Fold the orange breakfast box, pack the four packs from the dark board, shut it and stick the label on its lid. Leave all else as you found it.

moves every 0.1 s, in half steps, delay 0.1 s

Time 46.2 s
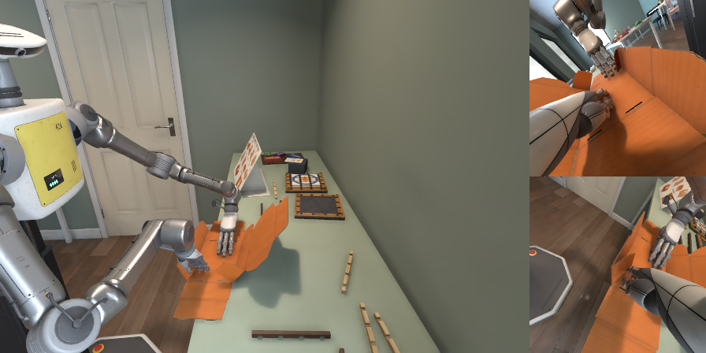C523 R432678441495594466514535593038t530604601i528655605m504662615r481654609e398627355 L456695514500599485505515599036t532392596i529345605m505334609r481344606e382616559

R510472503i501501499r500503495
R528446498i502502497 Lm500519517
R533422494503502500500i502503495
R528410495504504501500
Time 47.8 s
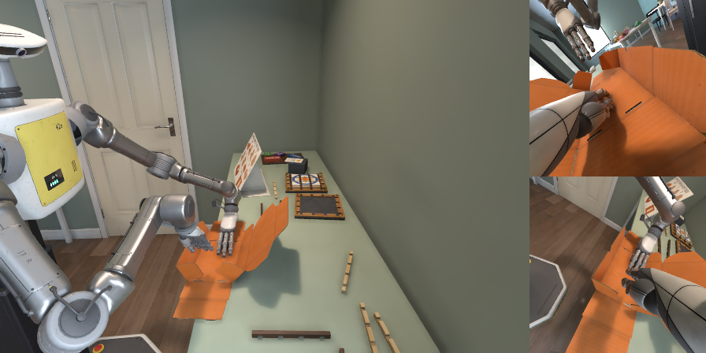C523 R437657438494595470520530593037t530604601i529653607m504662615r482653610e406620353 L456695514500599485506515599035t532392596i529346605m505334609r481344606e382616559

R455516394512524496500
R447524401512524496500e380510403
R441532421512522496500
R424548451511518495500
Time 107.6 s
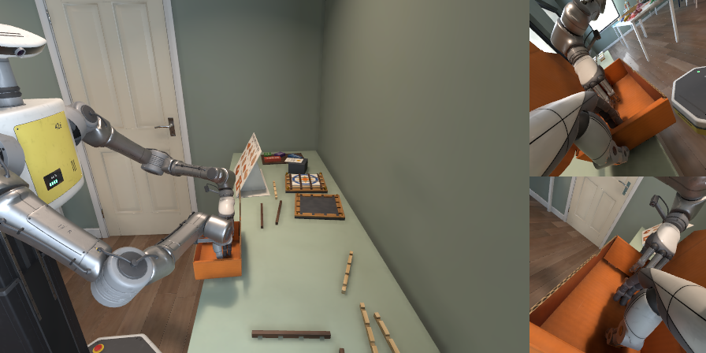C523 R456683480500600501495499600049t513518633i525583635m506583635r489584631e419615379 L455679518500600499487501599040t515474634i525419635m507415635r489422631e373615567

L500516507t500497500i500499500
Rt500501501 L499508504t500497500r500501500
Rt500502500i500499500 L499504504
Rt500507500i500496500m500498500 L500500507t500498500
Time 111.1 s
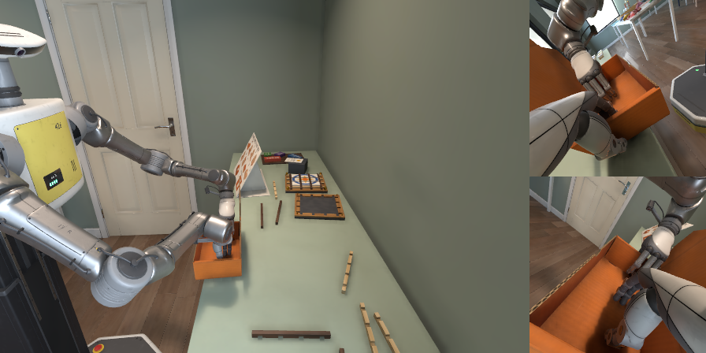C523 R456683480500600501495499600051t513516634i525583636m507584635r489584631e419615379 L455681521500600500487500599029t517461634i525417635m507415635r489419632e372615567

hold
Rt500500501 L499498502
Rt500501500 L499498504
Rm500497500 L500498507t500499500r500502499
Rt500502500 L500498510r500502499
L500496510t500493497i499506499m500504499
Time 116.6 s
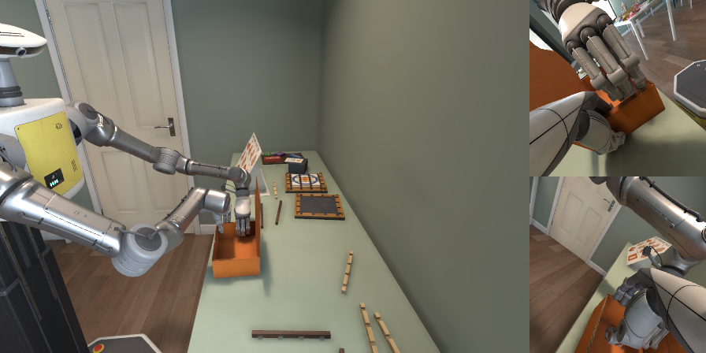C523 R453666511499599516498484599049t513519634i525585635m506583635r489584631e420612399 L472681524500600500491500600008t519451632i525428635m507425635r489425630e389611559

R498538489i500498501 Lt497498500i500500499
Ri500495501 Lt497498499i500499500
Ri500492502 Lt497498499m500499500
Ri500489501 Lt500498499i499501500
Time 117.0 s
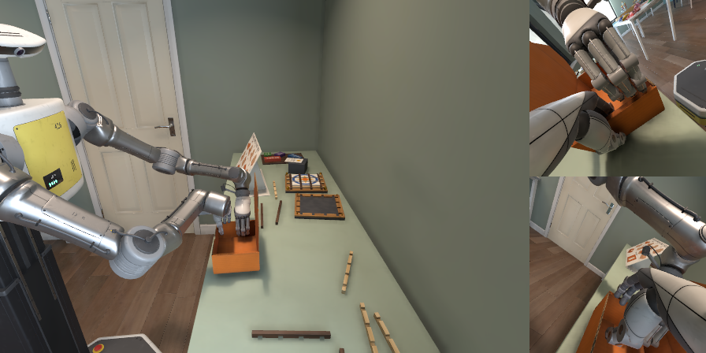C523 R453667511499598518498481598054t513519634i525594635m507584636r489584631e420613399 L471681525500600500491500600009t518452633i525427635m506426635r489425631e389611559

Ri499484501 Lt500498499
Ri499478500 Lt500498499
Ri499474499 Lt500498499
Ri499470498 Lt500497499
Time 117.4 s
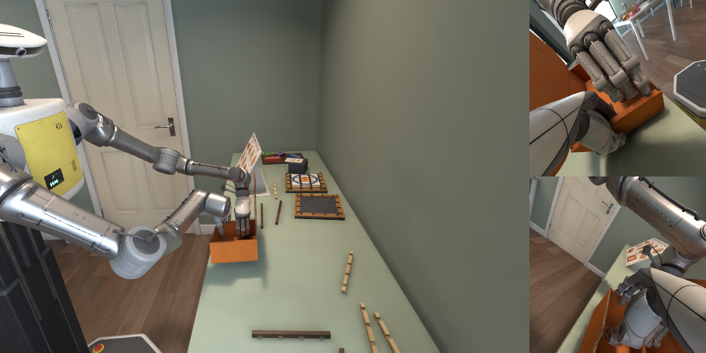C523 R453667511499598519498481598056t513519634i525598636m507584636r489584631e420613399 L471681525500600500491500600010t518452632i524428634m506425635r489425631e389611559

Ri498468497 Lt500497500
Ri498468496 Lt500498500
Ri498470496 L500498500t499499500
Ri499477496
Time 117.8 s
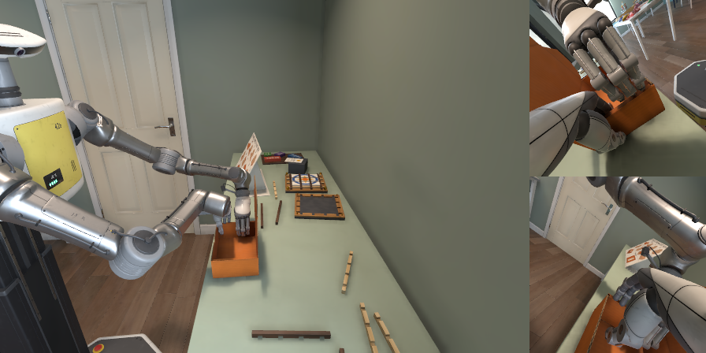C523 R453666511499598519498481598047t513519634i525583635m507581635r489584631e420613398 L471681524500600500491500600008t519450633i524426635m506425635r489425631e389611559

R500526490m499502500
R498516489m499503500 Li500502500
R498508489i499480497m499504501
R499496492i499495500m500503501
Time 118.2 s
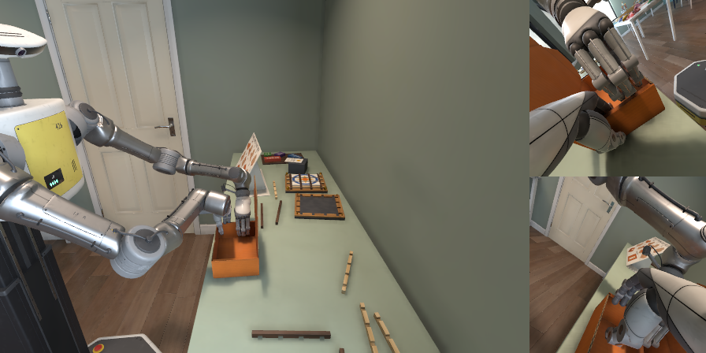C523 R453668510499599516498484599039t513519634i524566632m506582635r489584631e420612399 L472681525500600500491500600009t518451633i524427635m506425635r489424631e389611559

R497476498i501516503 Lt500499499
R495470497i501518503 Lt500498499
R497464493i501513502m500499500 Lt500498499
R500462486 Lt500498500
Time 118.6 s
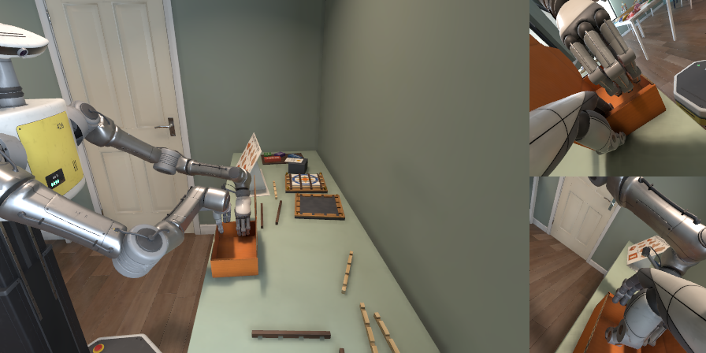C523 R453663510500599513498487599047t513519634i525581635m506584636r489584631e422611398 L472681525500600500491500600009t518451632i524427635m506425635r489424631e388611559

R508466469497504500500i500502500 Lt500499500
R514474446494506501500
R524488421490508500500 Lt500498499
R533500401487510501500 Lt500498499
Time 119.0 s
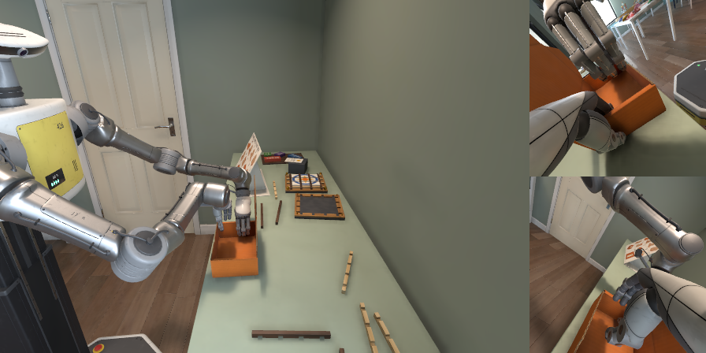C523 R456657502500599511500489599048t513519634i525582635m506583636r489584631e423609392 L472681525500600499491501600009t518451633i524427635m506425635r489424631e388611559

R535508395486512500500 Lt500498499
R531516404487512501500 Lt500499500
R522538430490508500500
R512560459494504501500
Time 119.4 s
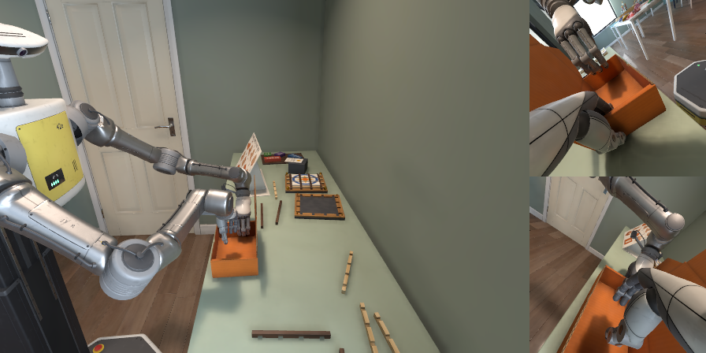C523 R463660482500600502509498600048t513519634i525582635m506583636r489584631e424608378 L472681525500600500491500600009t518451633i524427635m506425635r489424631e388611559

R503582482497502500500 Lt500498499
R500592493 Lt500498499m500501500
R498582496 Lt500498499
R497562498 Lt500499500
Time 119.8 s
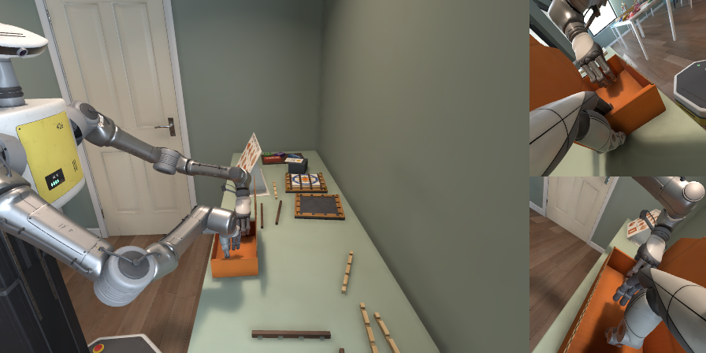C523 R464677479499600500510500600048t513519634i525582635m506583636r489584631e420613378 L472681525500600500491500600008t519451633i524427635m506425635r489424631e388611559

R498540499
R498530499
R498520496i500501500 Lt500498499i500502500
Ri500502500
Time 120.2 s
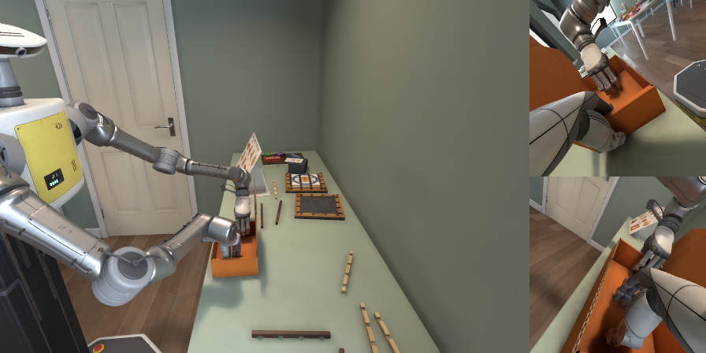C523 R464683479500600500510500600048t513518634i525581635m506582635r489584631e418615381 L471681525500600500491500600008t518451633i524427635m506426635r489424631e389611559

Rm501502500
Ri500503501
Rt500502501m501502501
Rm500502501 Lt500499500i500501500
Ri500504501 Lt500501500i500499500
Rt500502500 Lm500499500r500499500
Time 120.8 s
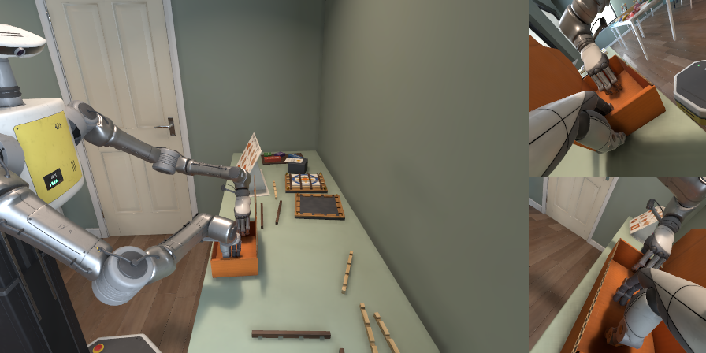C523 R464683479500600500510500600048t513518634i525581635m507583635r489584631e418615381 L471681525500600500491500600008t518451633i525427635m506426635r489424631e389611559

Lt500501500i500499500m500498500r500498500
Ri499504501 Lt500501500i500499500m500498500r500498500
Ri499505501 Lt499503500i500497500m500496500r500496500
Rt500503500 Lt498511501i500493500m500493500r500493500
R498522496 Lt497519501i500490500m500491500r500491500
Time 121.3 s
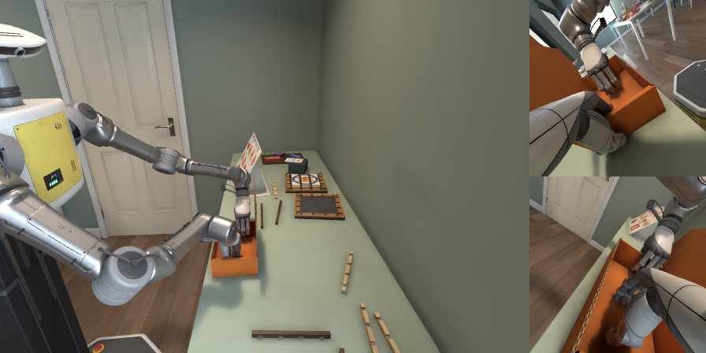C523 R464683479500600500510500600048t513518634i525581635m507583635r489584631e418615381 L471681524500600500491500600013t518453633i525425635m506423635r489422631e389611559

Ri500506501 Lt496522501i500489500m500489500r500489500
Lt497518500i500492500
Ri500506500 Li500496500
Lt499505500i501500500m500500501r499500500
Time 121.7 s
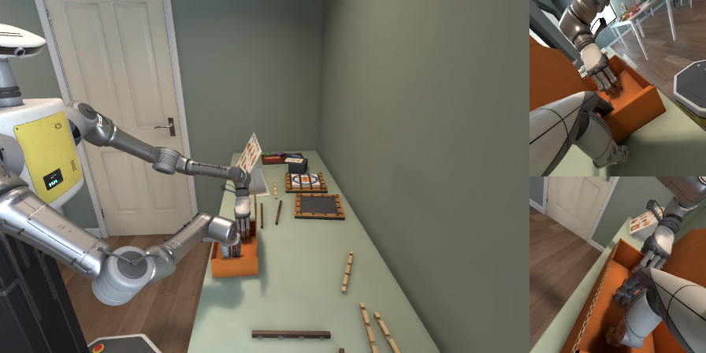C523 R464683479500600500510500600048t513518634i525581636m507583635r489584631e418615381 L471681524500600500491500600048t514476634i525413635m506411635r489409631e389611559

Ri499507500 Li500502500m500502500r500502500
Rm499501501 L501496498i500503500r500503500
Rt501503500 L502474494m500503500r500503500
Ri500506501 L501450488i500503500r500503500
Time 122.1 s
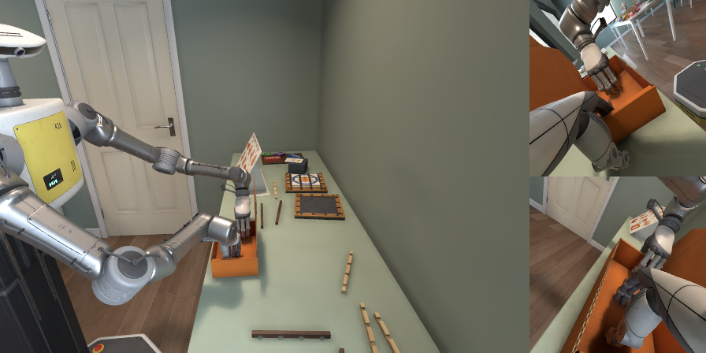C523 R464683479500600500510500600049t513518634i524583635m507583635r489584631e418615381 L471681524500600500491500600052t513481634i525414635m506412635r489410631e389611559

Rt501504500 L500430490m500503500
Rm500502502 L499424494500498500500i500502500m500503500r500502500
L500428514499496502500m500503500r500503500
Ri501505501 L499442539497492500500r500503500
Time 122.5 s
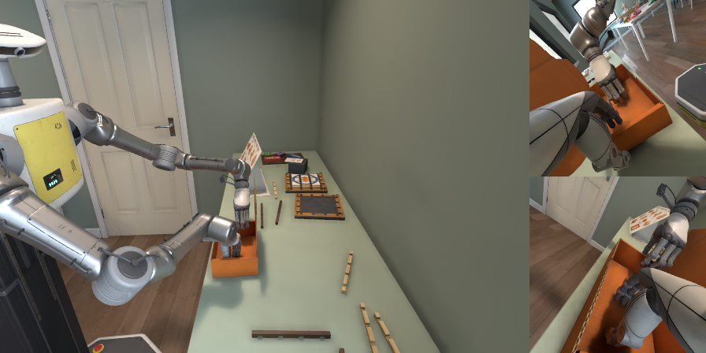C523 R464683479500600500510500600049t513518634i524583635m506583635r489584631e418615381 L471666523501600500490500600049t513481634i525417635m506416635r489414631e387606565

Ri501505501 L496458578496484499500
L494470609493478500500
R498522496497500500500 L502476629493474500500
Rt501505500m500502501 L517482632494476498500
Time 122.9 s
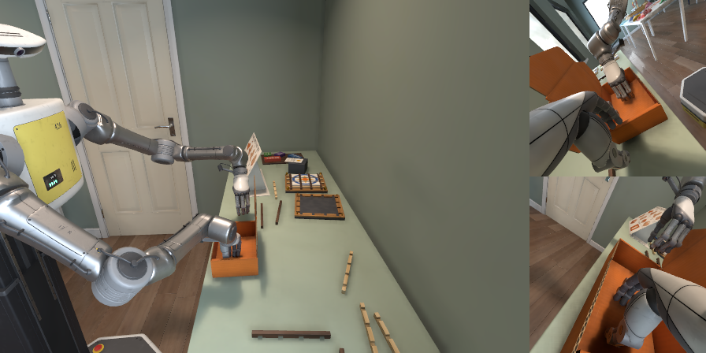C523 R464683479500600501510499599049t513518634i524583636m506583636r489584631e418615381 L471658537501600497480503598048t513481634i525417635m506417635r489416631e383603571

L543492626496480499500
L563500611497486500500
L564504587500490500500
L547504558501494498500
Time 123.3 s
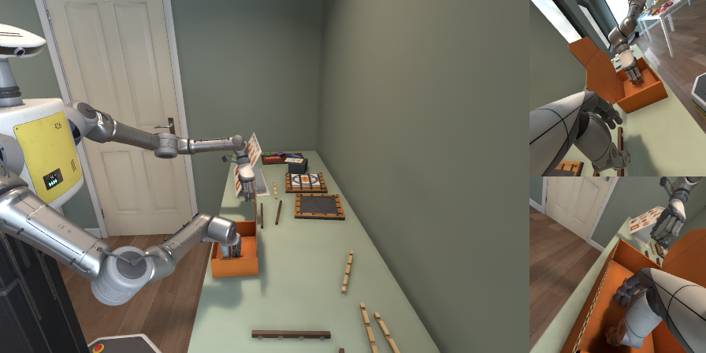C523 R464683479501600501510499599049t513518634i525583636m507583635r489584631e418615381 L478656563502600493466508594048t513481634i525417635m506417635r489416631e389596572

Ri501505500 L525502530503496500500
L507500510
hold
hold
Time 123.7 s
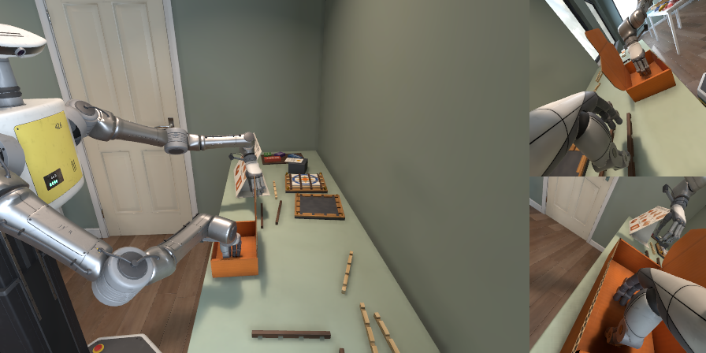C523 R464683479500600500510500600049t513518634i525584635m507583635r489584631e418615381 L485657571503600493463508593048t513481634i525417635m506417635r489416631e400590566

Ri501504501
hold
L501502496
hold
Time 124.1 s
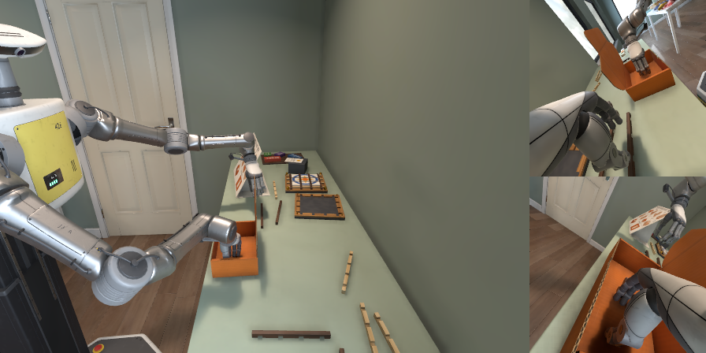C523 R464683479501600500510500599049t513518634i525583635m507583635r489584631e418615381 L485657571503600493463507593048t513481634i525417635m506417635r489416631e400590566

Rm499502501
hold
Ri501503501
hold
Rm500502501 Lt500497500i500496500m500499500
Lt504478500i501479499m500486503r500495501
Rt501505499i501503500 Lt509449492i503455490m500458500r499479501
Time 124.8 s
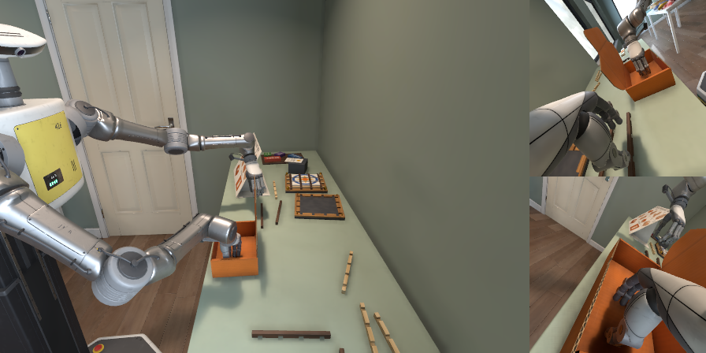C523 R464683479500600501510499599049t513518634i525583636m506583635r489584631e418615381 L485657571503600493463507593048t513481634i525416635m506417635r489416631e400590566

Lt514429475i504440474m499436487r496454493
Lt513438467i503454472m499439474r493441479
Lt508465476i501477482m499463476r494455476
Rt501505500 Lt503489490i500492492r497481486
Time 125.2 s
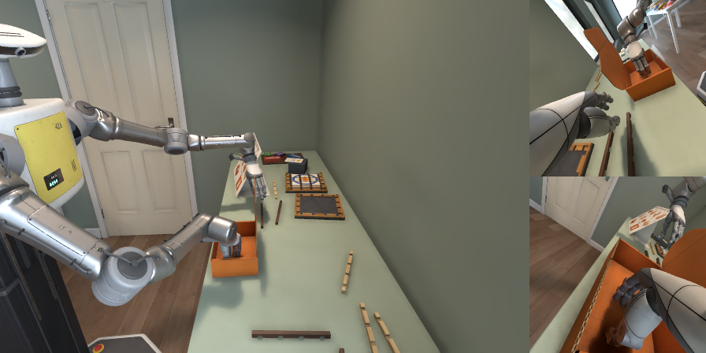C523 R464683479500600501510499599049t513518634i525583635m506583635r489584631e418616381 L485657571503600493463507593041t528404609i529350610m505344619r483358619e400590566

Ri500503500m500502501 Lt501496496i500497497m499495495r499492491
Lt501496496r499495495
L502500484m500499499
Ri500502501 L508500457t500498498
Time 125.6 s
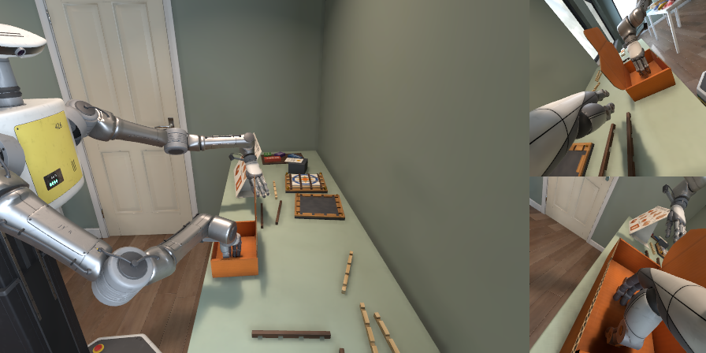C523 R464683479501600500510500599049t513519634i525584635m506583635r489584631e418615381 L485657571503600493463507593040t530396602i529345605m504335611r481344605e400590566

L510500441
L506498440
Rt501505501 L484498457
Rt501505501 L457498474e444522534
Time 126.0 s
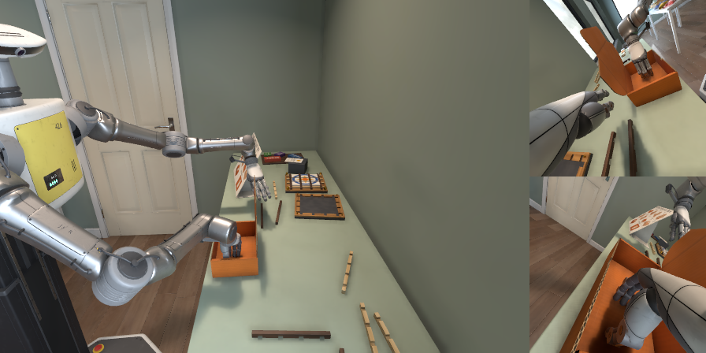C523 R464683479500600501510499600049t513519634i525583635m506583635r489584631e418615381 L486657561502600494463507593039t531395601i529345605m505335610r481343605e397594566

Ri499502501 L433500484e423522546
Rm501501501 L419498482i500499498e410522547
L415498472e409520541
L420498461i503499498
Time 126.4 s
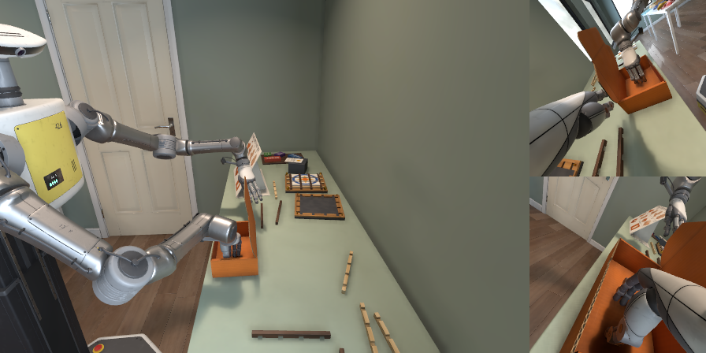C523 R464683479500600500510500600048t513519635i525583636m506583635r489584631e418615381 L475657557503600494463507593039t531395601i527346605m505335610r481343605e382599575

Rt501505499 L430500446i504499499
L446504430
L469504422i506499500
L496500419
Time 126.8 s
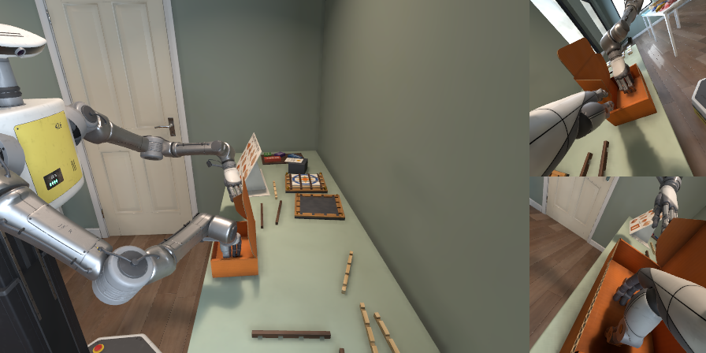C523 R464683479500600501510499600048t513519634i525583636m507583636r489584631e418615381 L459657545503600494462507592039t531395601i528345604m503336612r481343605e365603580

Ri499502500m500501501 L520496431i500501501m502498498
L537498445
L544498462r500499499
L547500475
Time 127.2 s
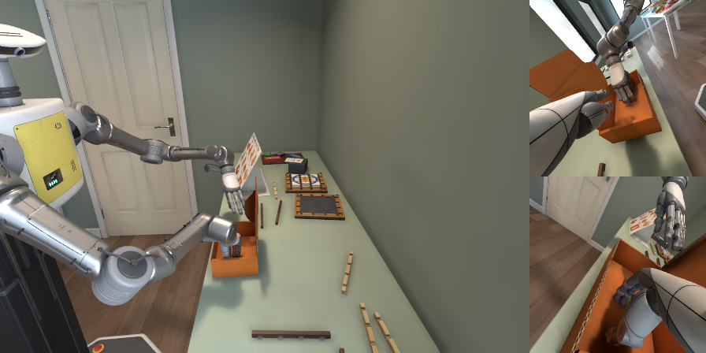C523 R464683479500600500510499600049t513519634i525583636m507583635r489584631e418615381 L464657532503600493463507593039t531395601i529346605m505334610r481344607e372606575

L532500486r499499498
L507500490r499500499
L472498498r499498497
L441498500
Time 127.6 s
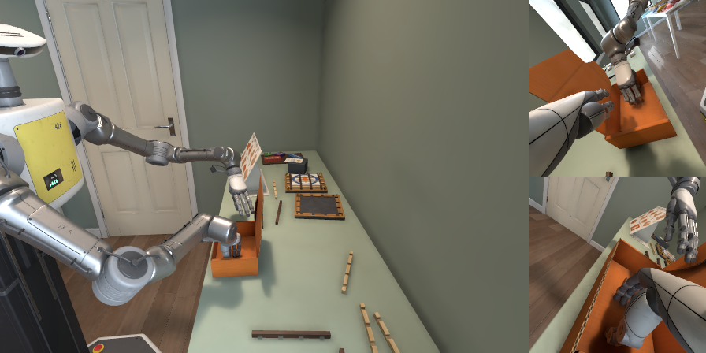C523 R464683479501600500510500600049t513518634i525583635m507583635r489584631e418615381 L468657529503600493463507593039t531395601i529345605m505334610r482345606e374606574

L417492503503490502500r499499498
Rm500501501 L406482502507478505500r499499499
L414466498502470504500r499500500
L436450489496470502500r500501501
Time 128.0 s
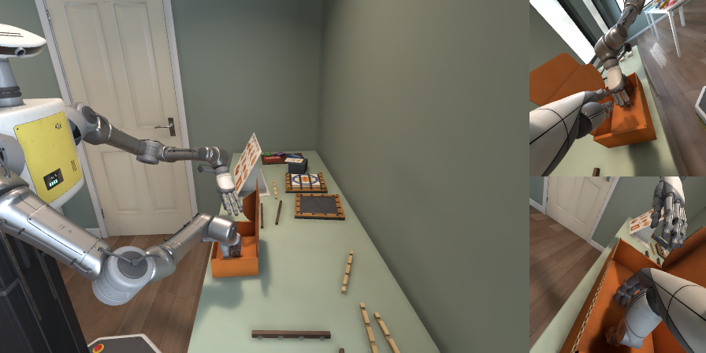C523 R464683479501600500509500600049t513518634i525583635m507583635r489584631e418615381 L451654530502600496454504589039t531395601i529345605m505334610r481342604e356605582

Ri500502500 L467430477482474497500
L495410462469480492500
L519398449459482488500
Rm500500501 L538396439455482488500
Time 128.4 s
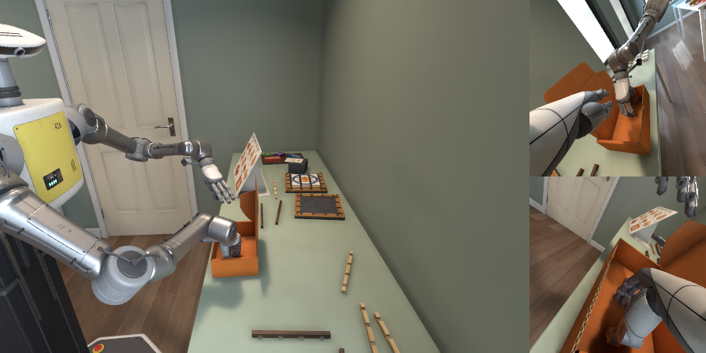C523 R464683479501600500510500600049t513519634i525583635m507584635r489584631e418615381 L446638524507598482440518578039t531395601i529345605m505334610r481344605e348605583

L556406432456482489500
L570422429461484489500e551548453
L576448434470488491500
Ri499501501 L579476443479492492500
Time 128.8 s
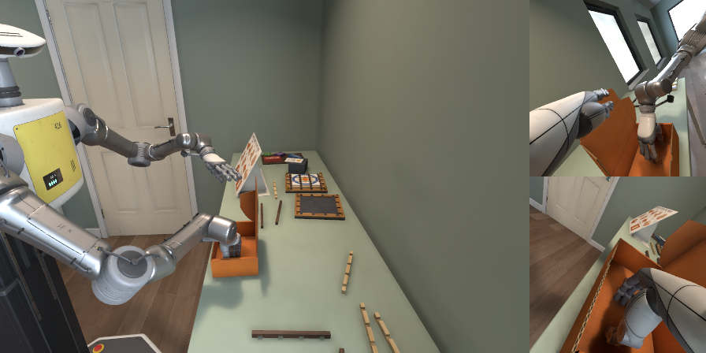C523 R464683479501600500510500600049t513519634i525583635m507583635r489584631e418615381 L457620510518589457434543561039t531395601i529345605m505334610r481344605e356613575

L574498457488494496500
L564512469
L547514479
L524510490
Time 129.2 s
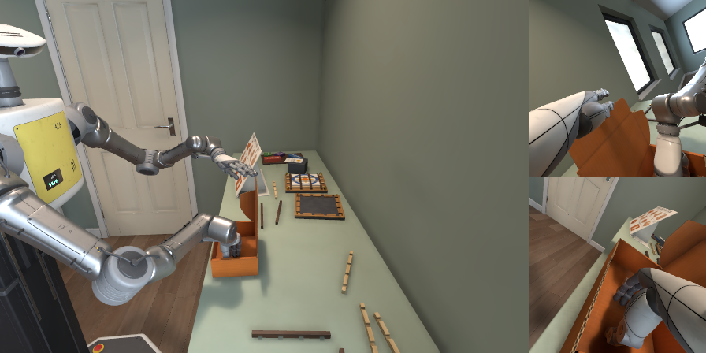C523 R464683479500600501510499600049t513518634i525583636m507583635r489584631e418615381 L471620501521585451432548556039t531395601i529345605m505334610r481344605e367616568

hold
L500500500
hold
hold
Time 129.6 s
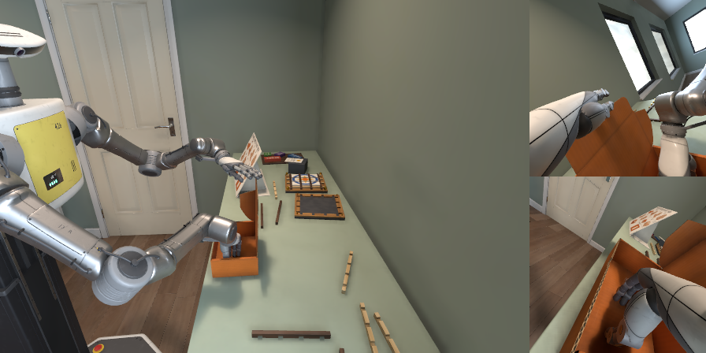C523 R464683479500600501509499600049t513518634i525583636m507583635r489584631e418615381 L473620501521585451433549556039t531395601i529345605m505334610r481344605e368616568

hold
Ri500501500
L502500501
hold
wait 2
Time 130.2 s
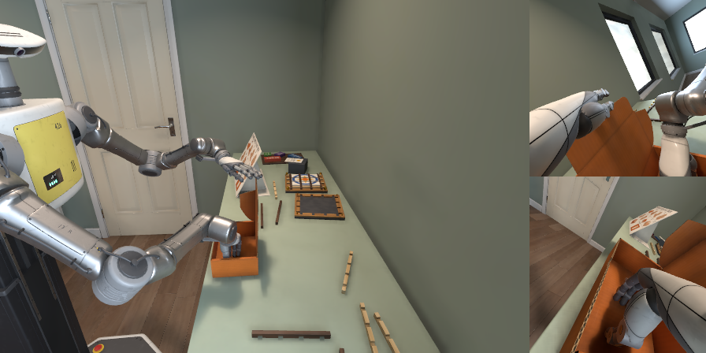C523 R464683479501600500510500600049t513518634i525583635m507583635r489584631e418615381 L473620501521585451433549556039t531395601i529345605m505334610r481344605e368616568

Rm499500500 L504518498
L504534498
L496534499
Rt501506500 L484522498
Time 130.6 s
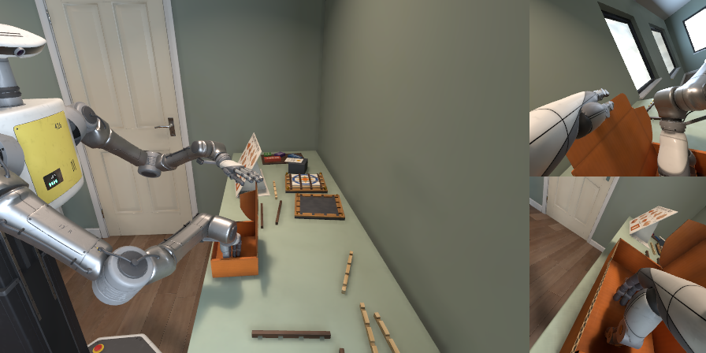C523 R464683479500600500510500600049t513519634i525583635m506583635r489584631e418615381 L473625501521585451433549556039t531395601i529345605m505334610r481344605e368617567

Rm500500501 L468514497
L456512496
L453512496r500501502
L456516496r500501502
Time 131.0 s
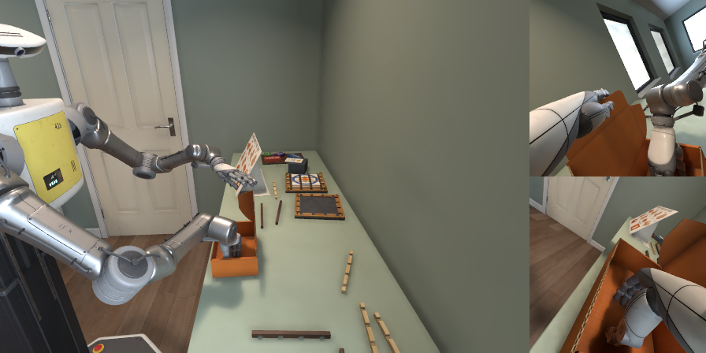C523 R464683479500600500510500600048t513519634i525583635m506583635r489584631e418615381 L467628501522585451433549555039t531395601i529345605m505334609r481343603e361619568

L459524496m499501501r500501502
Rm501500501 L459532496m499502502r500503504e459516496
L456540496
L456548496m498505505r499506508
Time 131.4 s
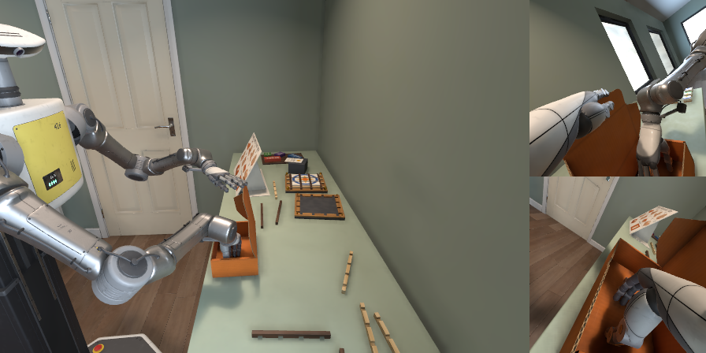C523 R464683479501600500510500600048t513519634i525583635m506583635r489584631e418615381 L457632500524584451434551555041t531395601i529345605m507330604r482337596e349623568

Rt501505499 L463558496m497505506
L473566496m496508510r497509512
L488572496m495510512r496511515
Ri499500501 L502568497m495509511r496512515
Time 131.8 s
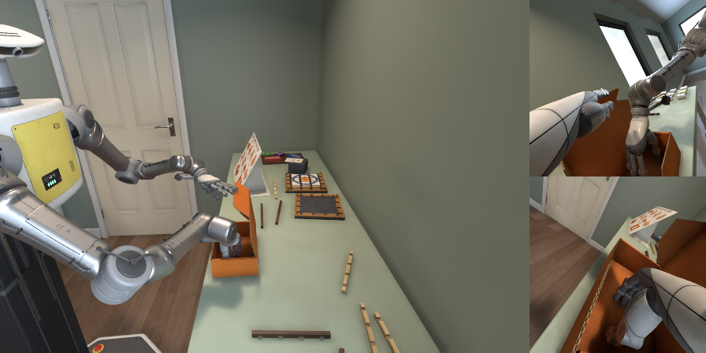C523 R464683479501600501510499600048t513519634i525583635m506583635r489584631e418615381 L450642500525583451435552555039t531395601i529345605m506333609r482340600e341625566

Rt501504500 L511552498m496506507r497511512
L514542500m497504505r498511511
L514534500m499500500
L510522503m502496496r498507507
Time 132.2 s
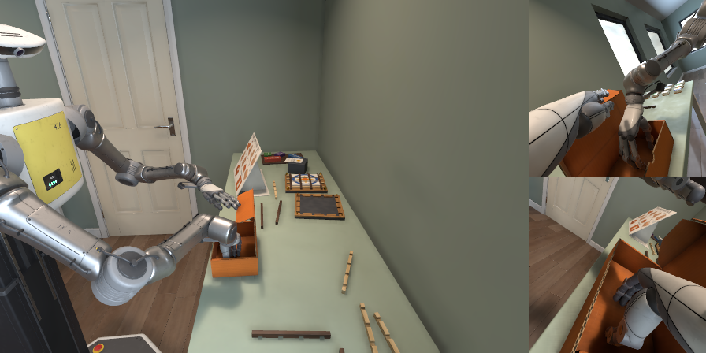C523 R464683479500600501510499600047t513519634i525583636m507583635r489584631e418615381 L452650500523584451434550555036t531395601i529345605m502339616r481346608e342626565

L491496509m502495495r498506506
L469474520502500504500r498505505
Ri499501500m500501500 L453468535507502505500e462476532
Re501500506 L450474550514502505500m501500499
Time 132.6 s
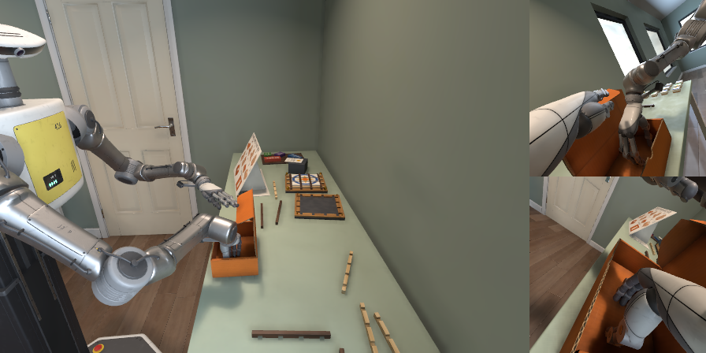C523 R464683479500600501510499600047t513519634i525583636m507583635r489584631e418615381 L448647504522585453434548557039t531395601i529345605m504334610r480350612e339623568

Rt500503501 L458486556517502504500m501499499r499502502
L466494552517502504500m500500499r500495496
Ri500501500 L478498531r501493493
Lr502494494
